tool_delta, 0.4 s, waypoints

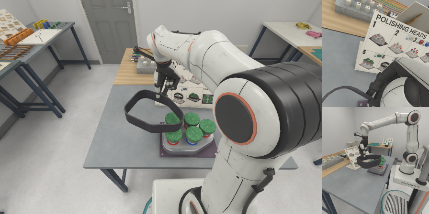R -6 500 529, -20 93 -33, 46 38 80, 1, tips 21 53 176, 34 74 178, 8 76 177, -14 61 80, -31 59 73. Base. Camera 713, 0 75 66, 100 0 0

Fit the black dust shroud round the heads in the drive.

R424512494500487468499t503523492i497488495m499491496r500500500l501500501 B500500500
